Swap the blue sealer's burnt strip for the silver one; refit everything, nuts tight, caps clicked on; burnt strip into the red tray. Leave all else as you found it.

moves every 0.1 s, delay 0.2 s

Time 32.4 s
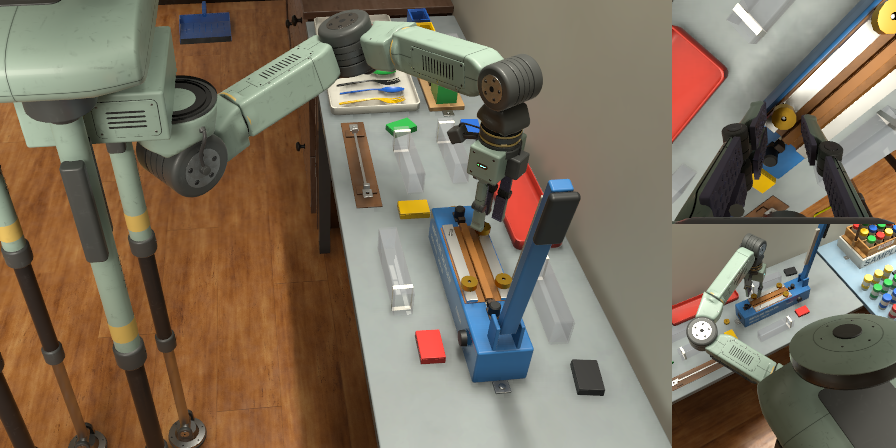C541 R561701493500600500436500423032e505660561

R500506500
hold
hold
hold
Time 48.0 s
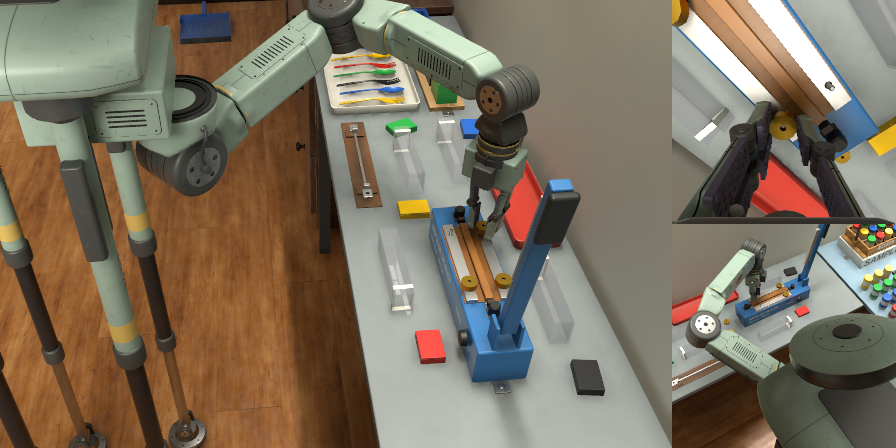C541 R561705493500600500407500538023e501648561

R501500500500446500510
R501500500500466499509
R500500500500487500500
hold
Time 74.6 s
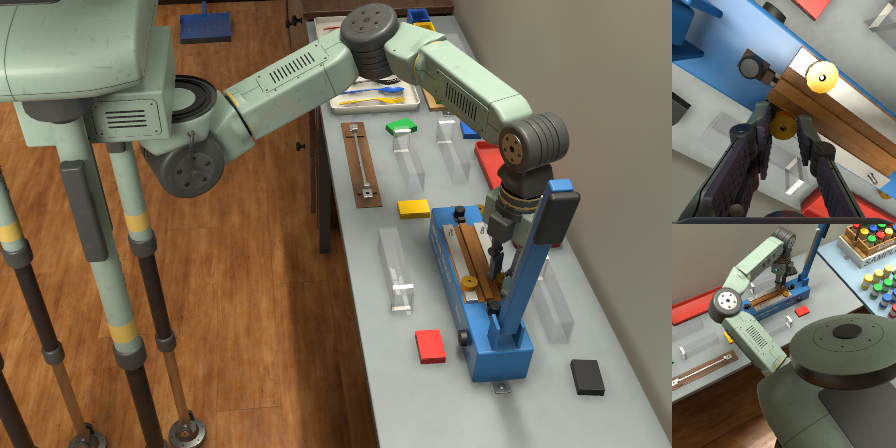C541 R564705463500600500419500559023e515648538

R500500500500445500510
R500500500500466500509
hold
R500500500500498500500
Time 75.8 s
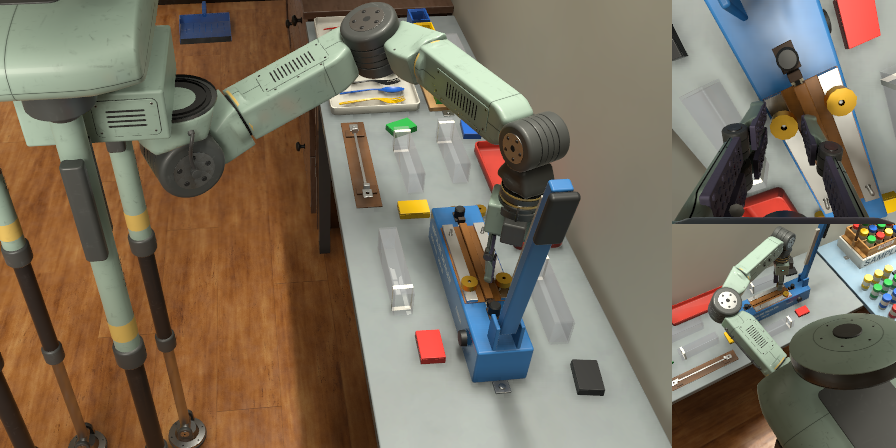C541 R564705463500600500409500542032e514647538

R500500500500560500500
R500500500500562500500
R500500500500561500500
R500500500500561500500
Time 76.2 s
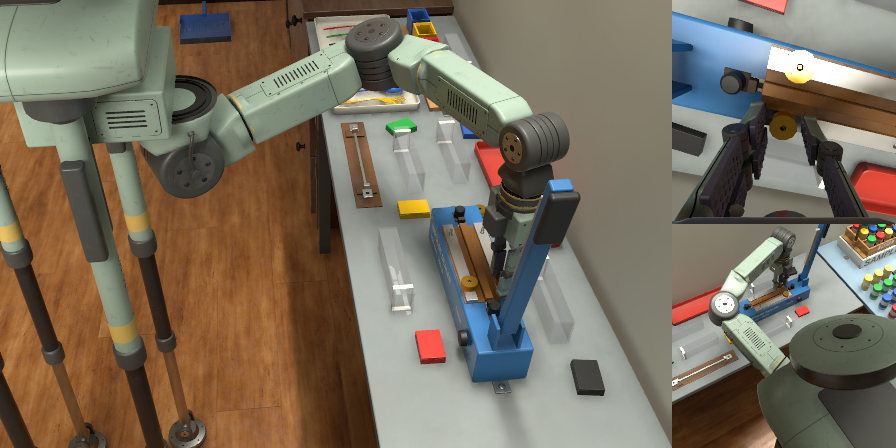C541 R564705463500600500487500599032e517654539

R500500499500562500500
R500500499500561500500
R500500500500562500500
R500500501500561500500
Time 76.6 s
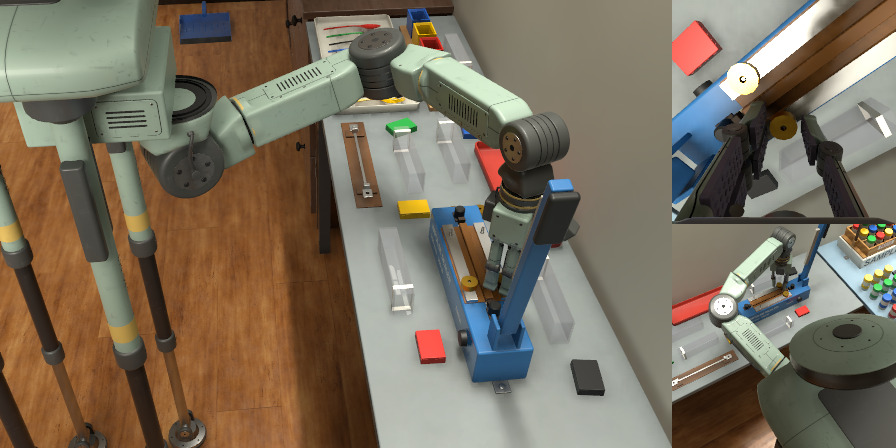C541 R564705463500600500560500580032e518658539

R500500500500560500500e499498501
R500500500500562500500
R500500500500561500500
R500501500500561500500
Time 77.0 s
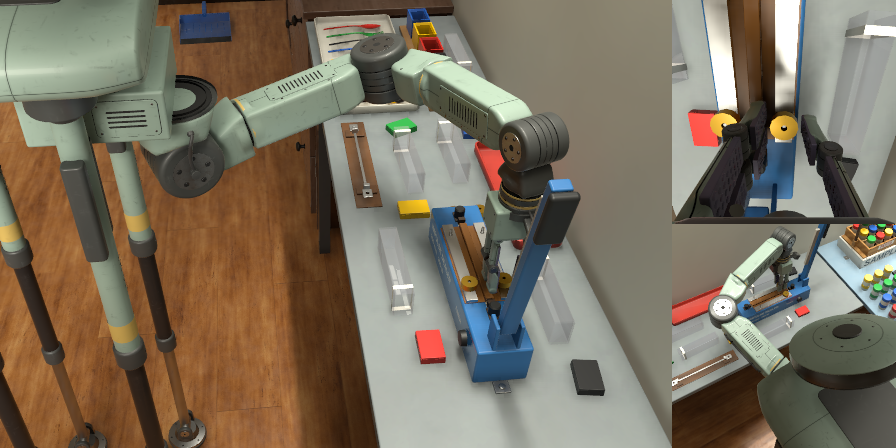C541 R564705463500600500600500491032e518660539

R500501500500562500500e499496500
R500500500500560500500e498493501
R500499500500559500500
R500500500500556500482
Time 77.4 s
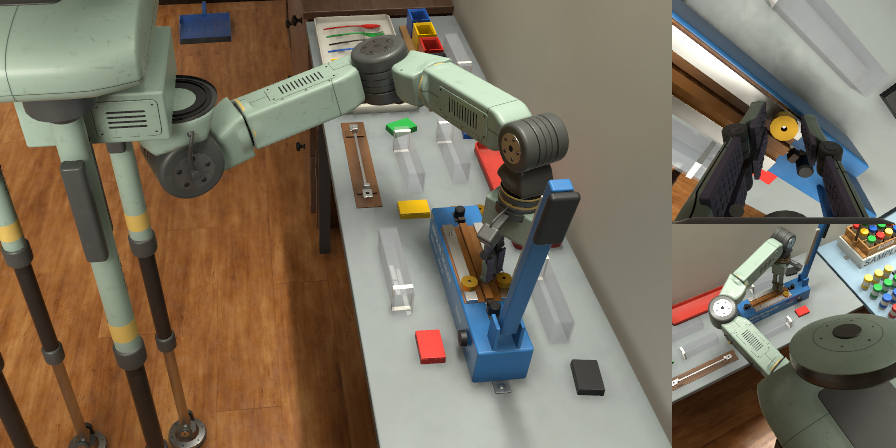C541 R564705463500600500564500423032e519661539

R500500500500536500500
R500500500
R500500500500502500500
hold
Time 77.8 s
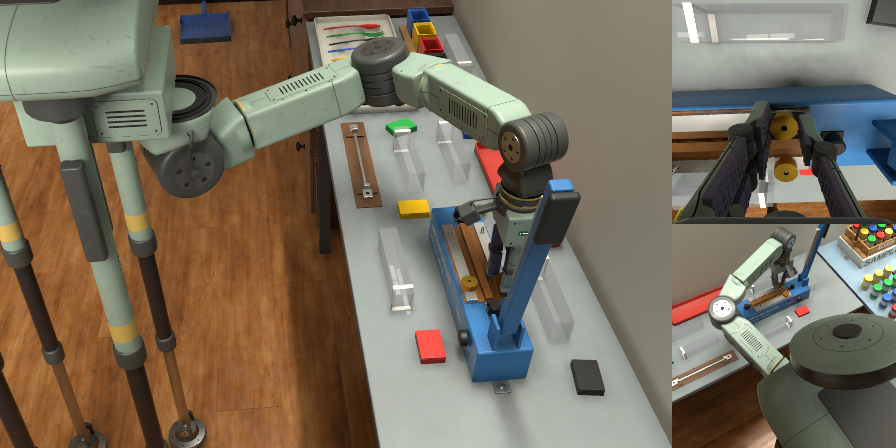C541 R564705462500600500506500400024e519661539

hold
R500500500500496500500
R500500500500476500500
R500500501500454500500
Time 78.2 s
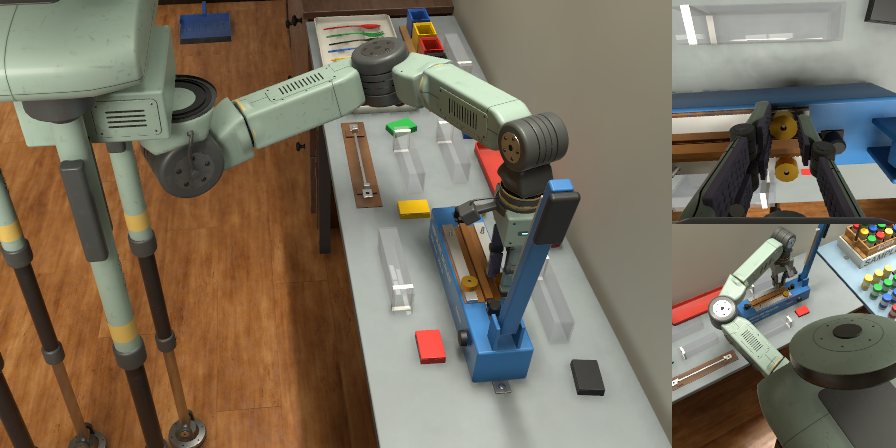C541 R564705462500600500507500400023e519662539

R500500501500442500500
R500500501500440500500
R500500500500440500500
R500500500500439500500
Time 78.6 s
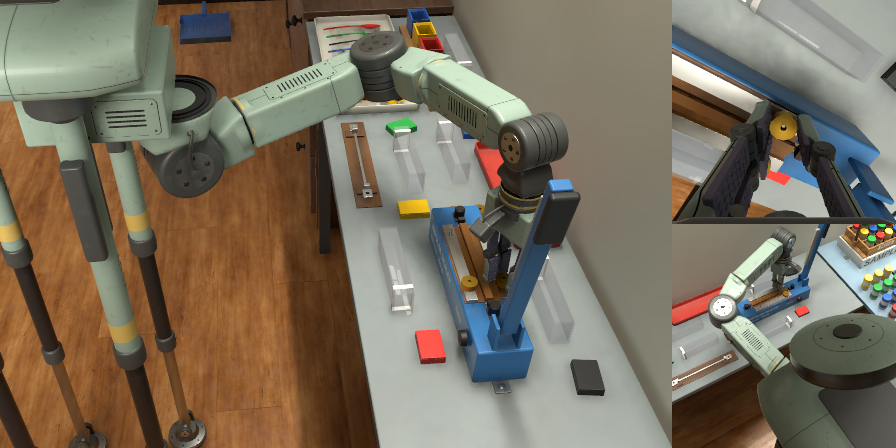C541 R564705462500600500574500433023e518658539

R500500500500439500500
R500500500500439500500
R500500500500439500500
R500500500500439500500
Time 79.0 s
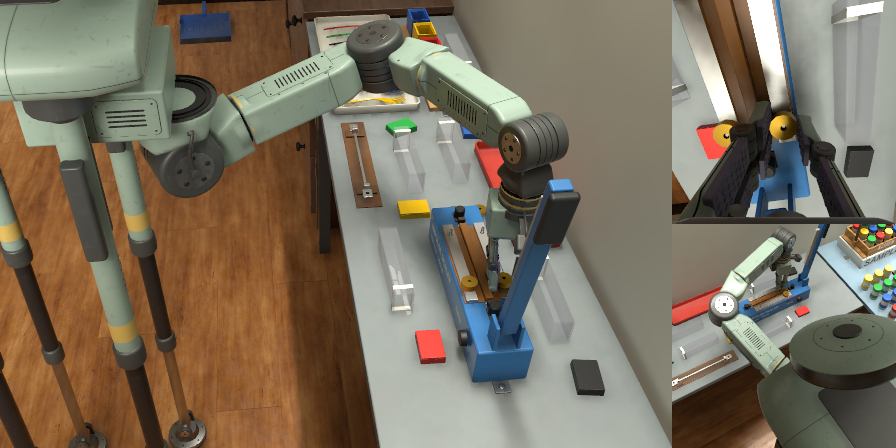C541 R564705463500600500600500504023e517654539

R500500500500439500500
R500500500500439500500e497494500
R500500500500440500500e499500501
R500500500500439500500
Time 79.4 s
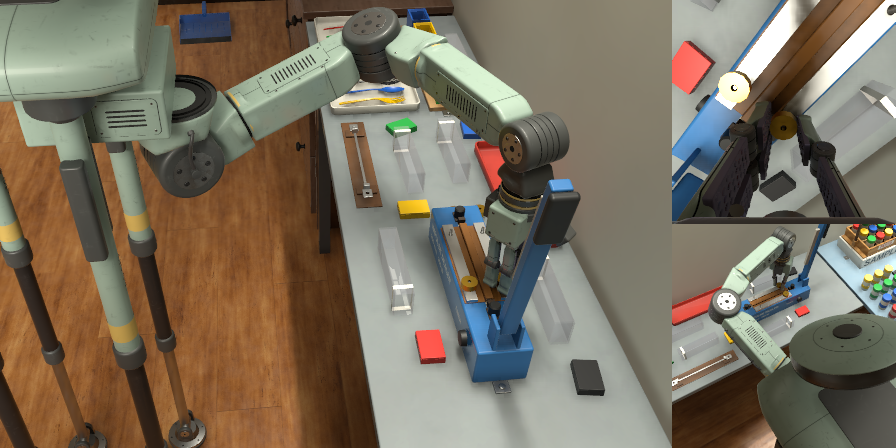C541 R564705463500600500559500581023e515649538

R500500500500438500500e500501501
R500500500500438500500
R500500500500440500500e500501501
R500500500500439499500e501503501
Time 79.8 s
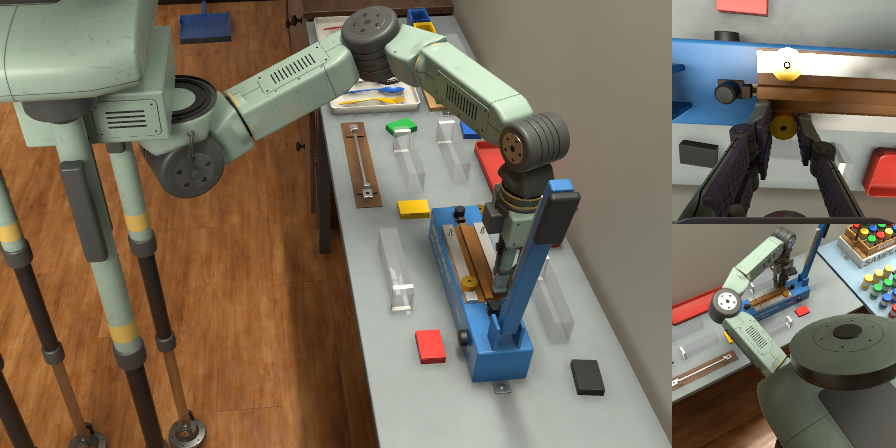C541 R564705463500600500474500596023e515648538

R500499500500440500500
R500498500500439500500e499497500
R500497500500439500500e500500500
R500498500500446500500
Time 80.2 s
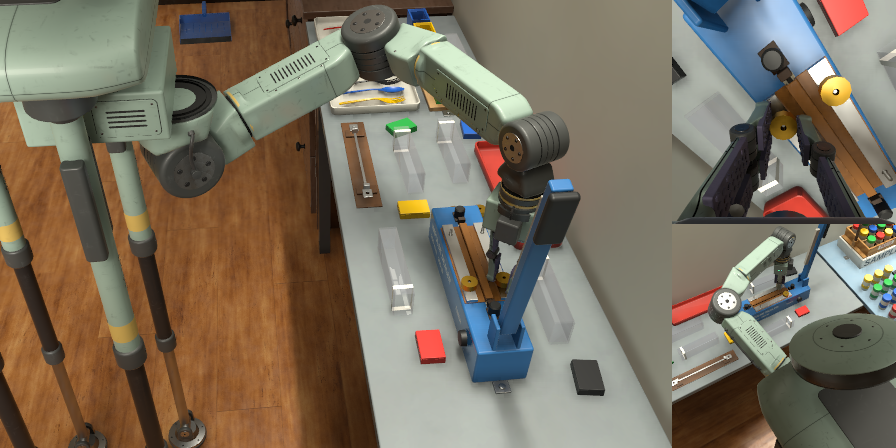C541 R564704463500600500404500529023e515648538

R500498500500466500500
R500498500500487500500
hold
hold
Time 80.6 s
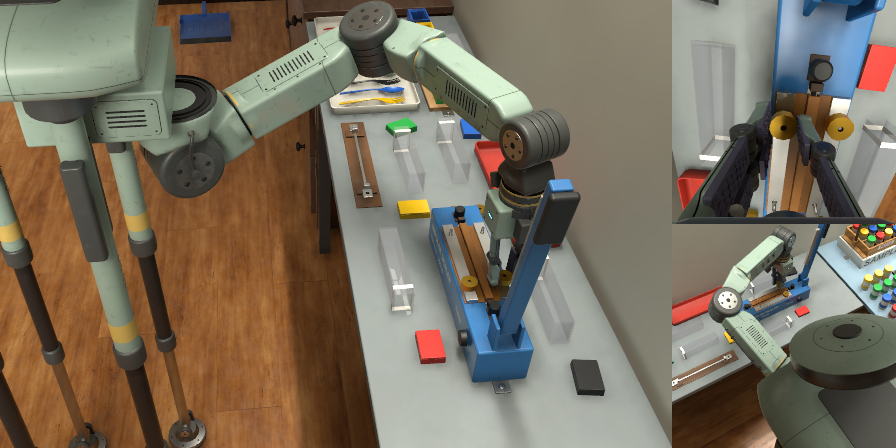C541 R564704463500600500403500477023e514646538

R500494500
R500487501500501500500
R500481505500506500500
R500479511500515500500
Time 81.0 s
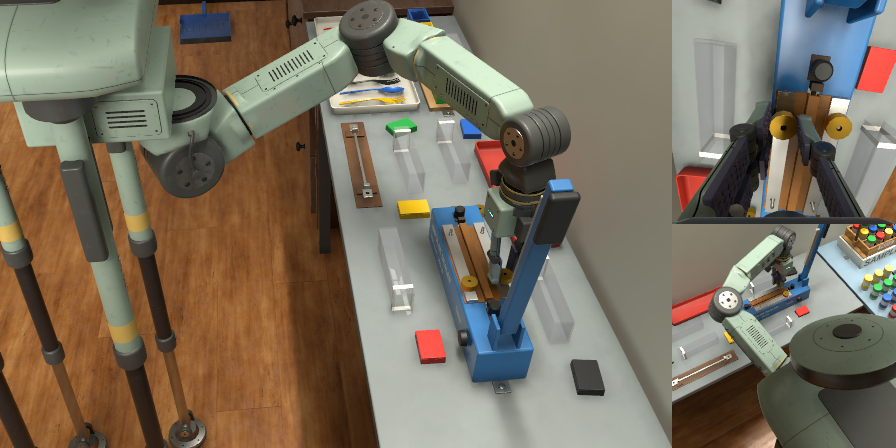C541 R564701463500600500403500477023e514645538

R500486524500529500500
R501496535500542500500e492513527
R501502542500551500500e491518531
R501504544501555500500e489519531
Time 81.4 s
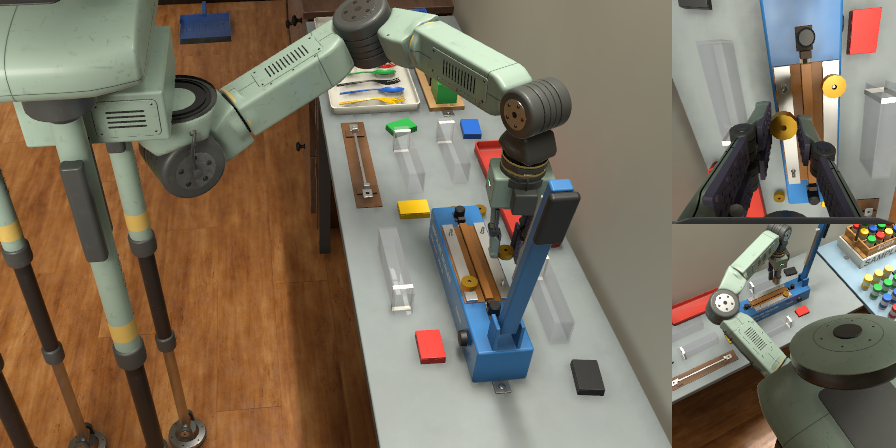C541 R564695470500600500400500508023e512644541

R500504545501556500500
R500504545500556500500
R501504546500557500500
R501504545501557500500
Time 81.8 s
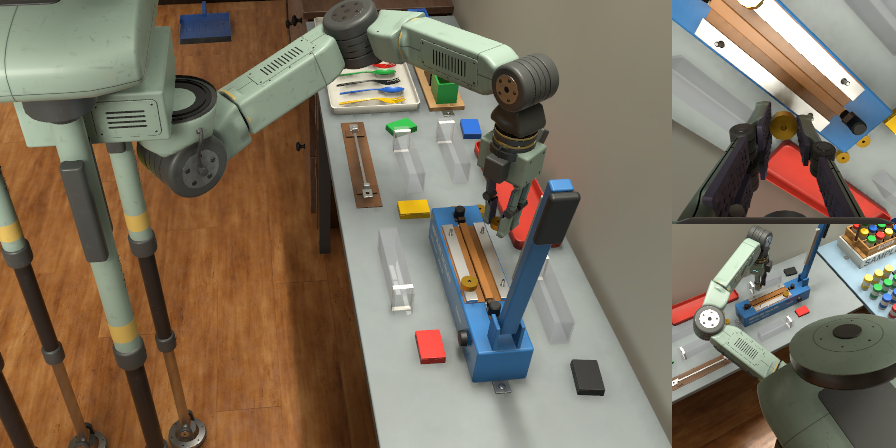C541 R565697491500600500444501583023e506654557

R500504544501556500500e481503522
R500504544501556500500e480502521
R501504546501556500500
R501504546500556500500e484511518
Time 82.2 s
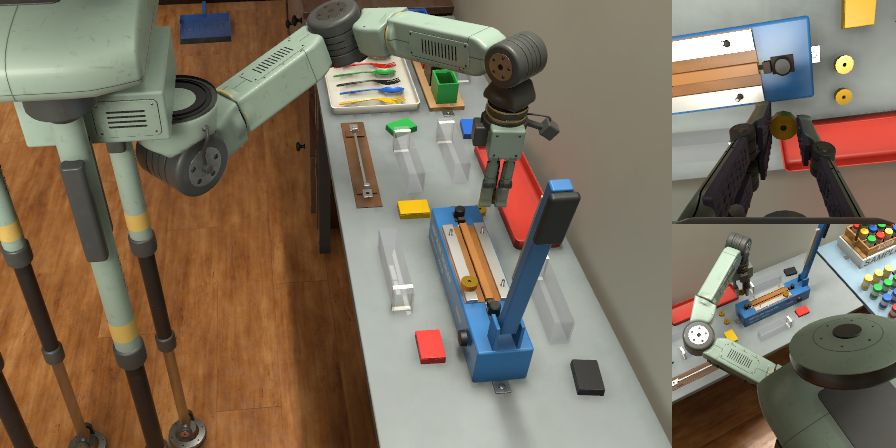C541 R565698508500600500512500599023e500657565

R501505544500555501500e481501516
R500507543501555500500e480498515
R500517539501549500500e480499514
R501528533500541500500e484508513
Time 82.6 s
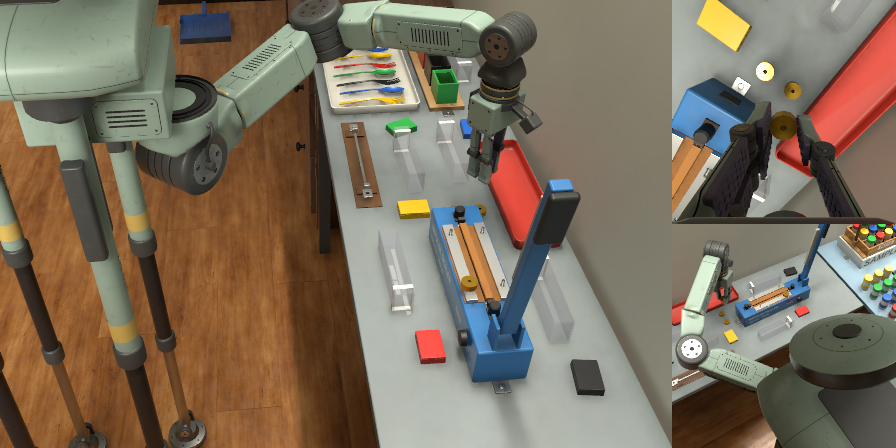C541 R565700527500600500581500559023e492660573

R501537520500526500500
R500541508500512500500
R500536501
R500528500
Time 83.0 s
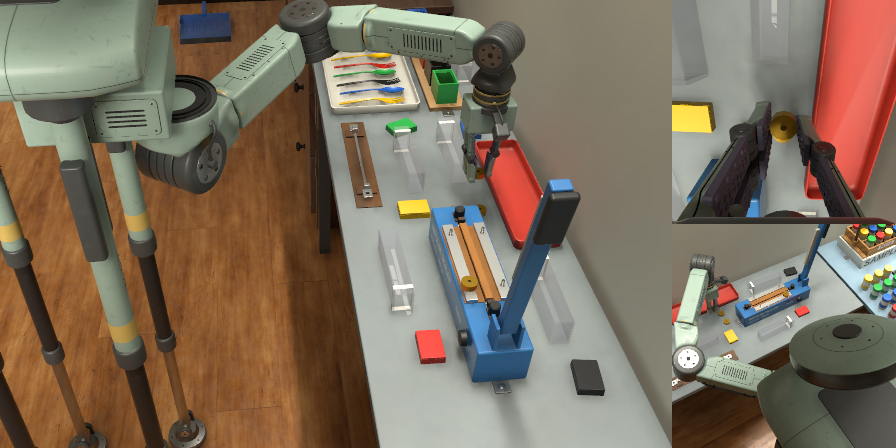C541 R566713539500600500599500513023e486663579

R500518500
R499512500500500500510
R500506499500500500509
R500502499
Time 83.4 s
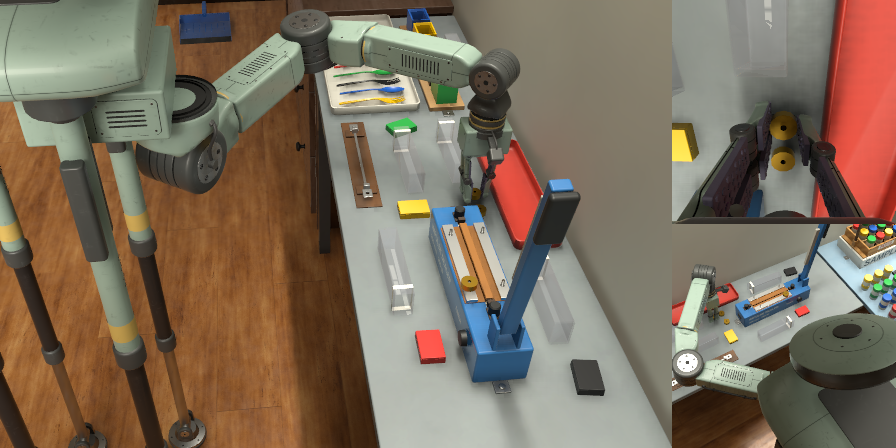C541 R566724539500600500599500512023e486669580

hold
hold
hold
hold
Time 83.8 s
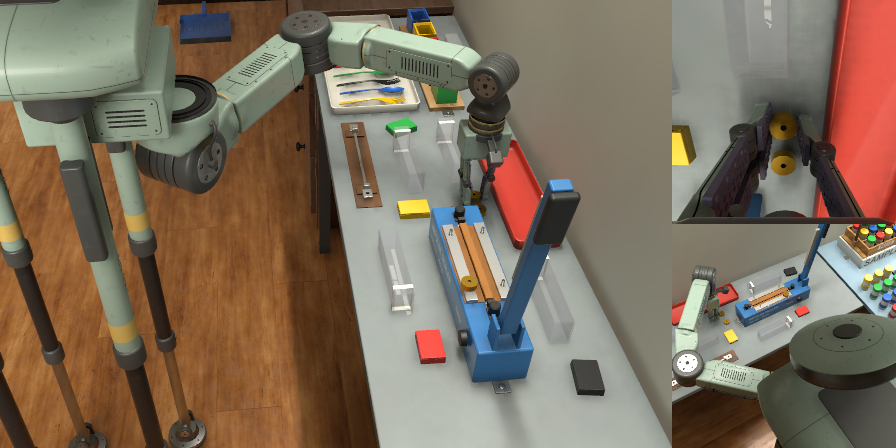C541 R566725539500600500599500512025e486670580

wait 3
R500494500
R500486500
R500473500
R500464499500501500500
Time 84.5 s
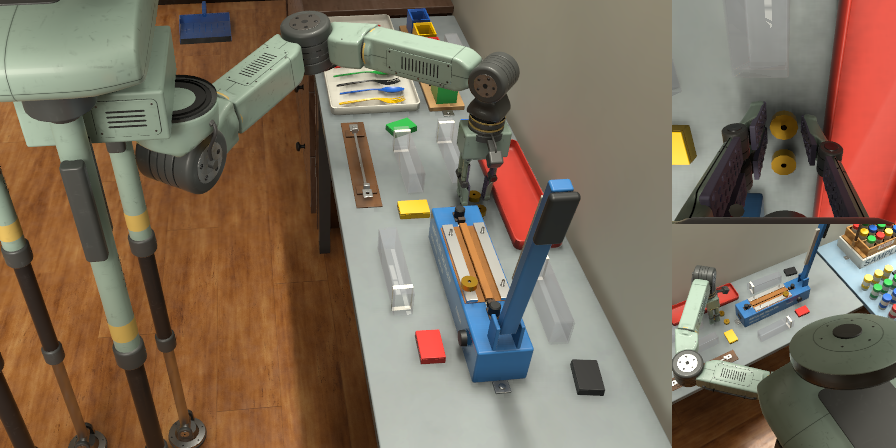C541 R566724539500600500599500512032e486670580

R499459494500507500500
R498460485500515500500
R495470470500529500500
R492481457500543500500e511482487
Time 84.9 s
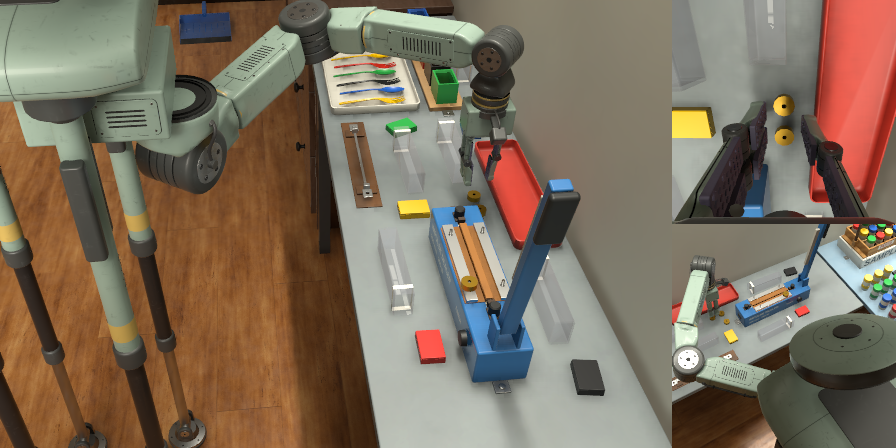C541 R565708537500600500600500505032e487661578

R490489448500551500500e514485485
R490493445500554500500
R490496446500553500500
R490496445500554500500
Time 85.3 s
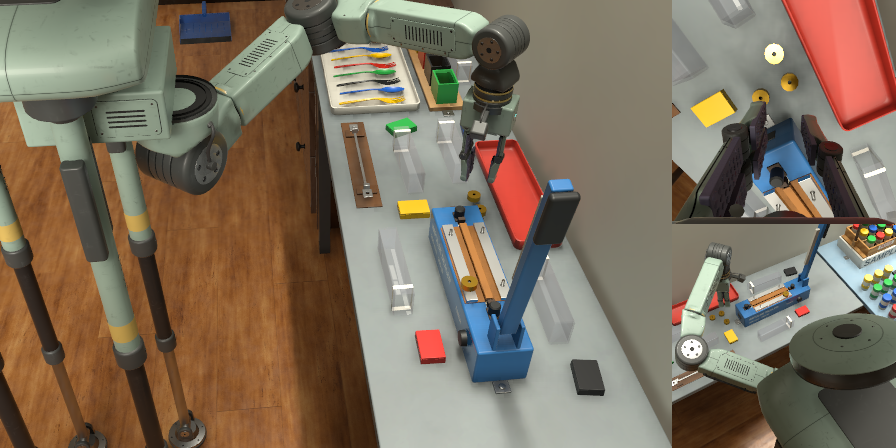C541 R562700521500600500588500453032e490656573

R490496447500553500500e521492477
R490496446500553501500e521489474
R490495446500554501500e524498472
R490495446499554500500e526505470
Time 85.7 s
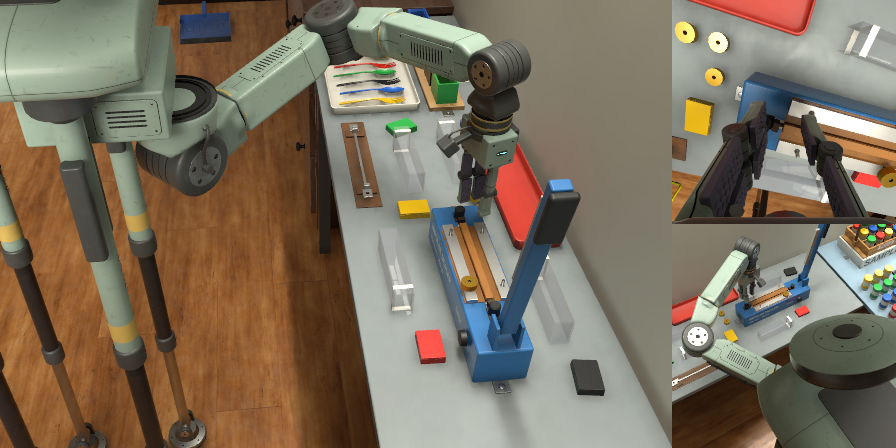C541 R557698495501600501519501402032e502654562

R490496446499554500500e525506468
R491497449500551500500
R493503457500542500500
R494511469500530500500
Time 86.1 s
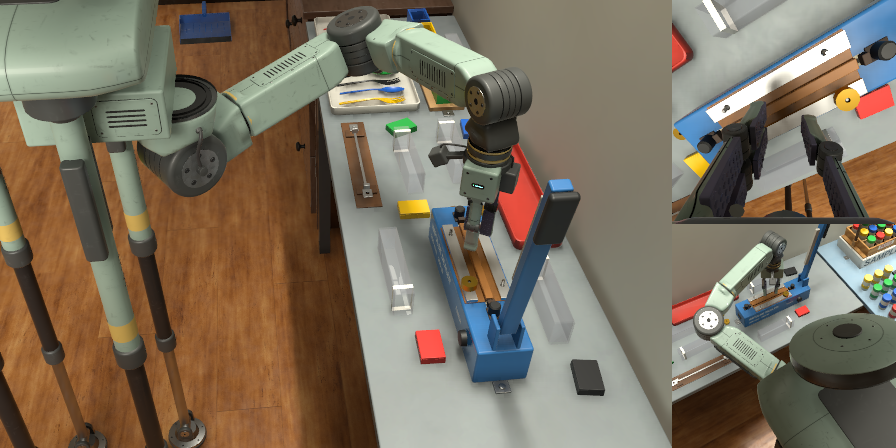C541 R553696472500600500444500417032e513656548

R497516484499517500500
R499518494
R500516500
R500512501500500500482
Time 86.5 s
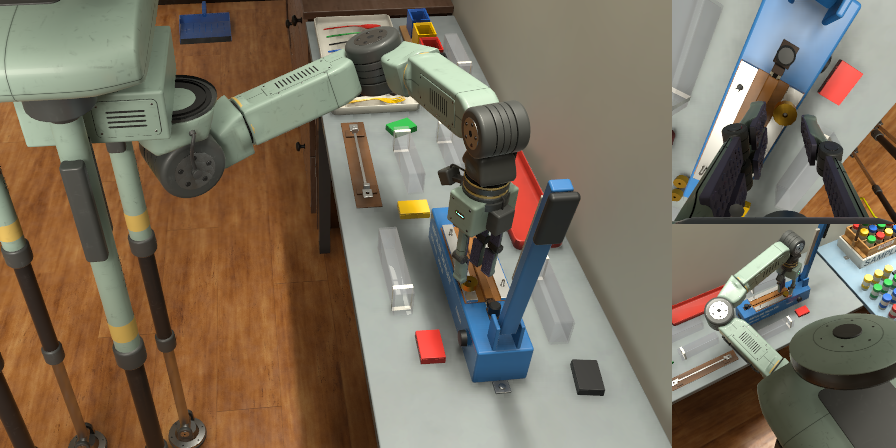C541 R551700461500600500417500444032e517659542

R500506501
R500502500
hold
hold
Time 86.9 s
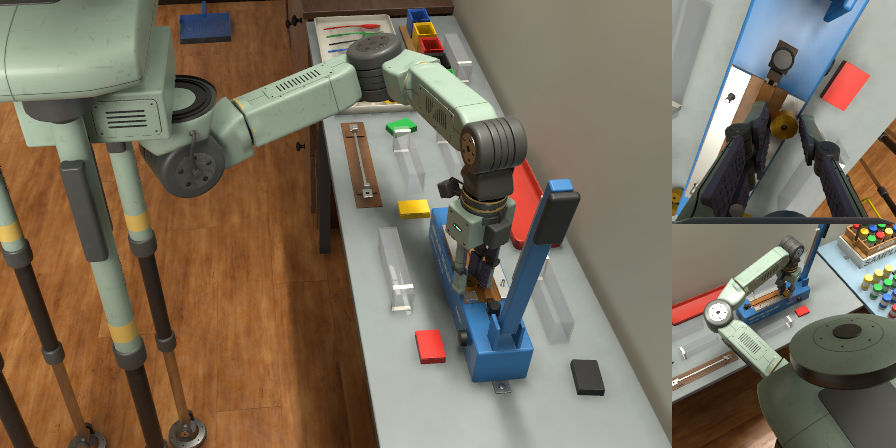C541 R551705461500600500416500445024e517662543

hold
hold
hold
R500500500500483500500
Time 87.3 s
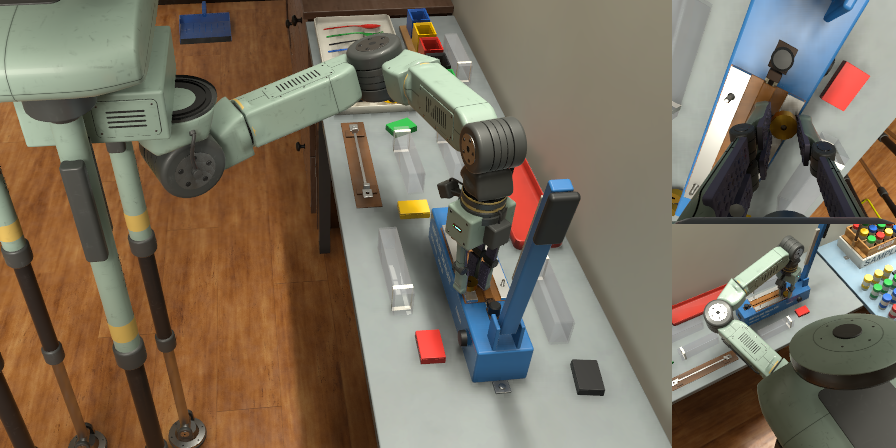C541 R551705461500600500417500445023e517662543

R500500500500465500500
R500500500500452500500
R500500500500445500500
R500500500500442500500
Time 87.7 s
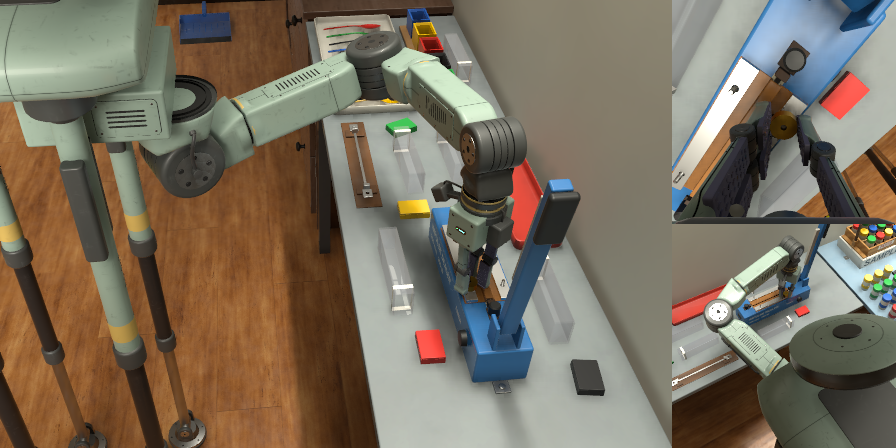C541 R551705461500600500439500421023e516659543

R500500500500441500500
R500500500500441500500
R500500500500440500500
R500500501500441500500
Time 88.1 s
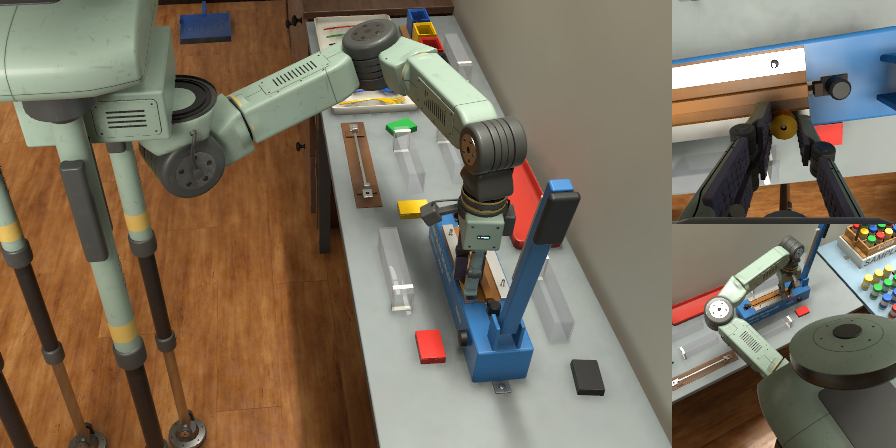C541 R551705461500600500508500400023e515655543

R500500501500442500500
R500500501500442500500e498495500
R500500501500442500500
R500500501500441500500e501503501
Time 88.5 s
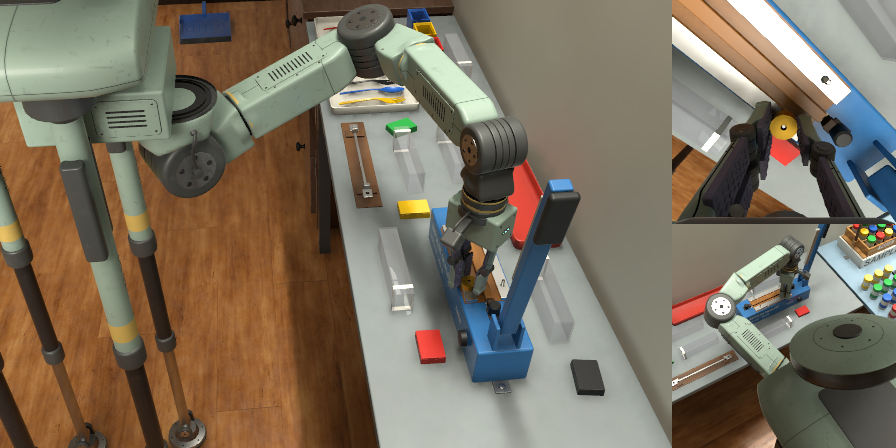C541 R551705461500600500581500442023e513649543

R500500501500441500500e501504501
R500500501500442500500
R500500500500441500500e500501500
R500500500500442500500
